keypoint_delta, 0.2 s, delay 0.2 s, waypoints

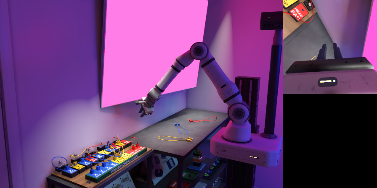R -1 437 1690, -36 70 62, -34 -72 61, 22. Base. Camera 654, 0 18 98, 100 0 0

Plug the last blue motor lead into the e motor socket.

R556503576523494518508495507 B500500500
